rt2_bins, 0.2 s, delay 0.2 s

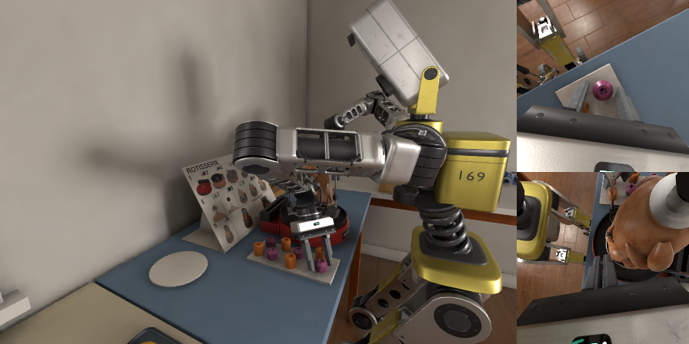R 267 -101 196, -18 45 -87, 93 37 0, 5. L 229 192 30, -32 25 -91, 62 78 0, 48. Base. Camera 63 768 435, 51 -83 -24, -86 -51 -3

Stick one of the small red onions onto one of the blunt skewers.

0 128 128 129 128 128 128 209 128 128 129 128 128 128 202 128 128 128
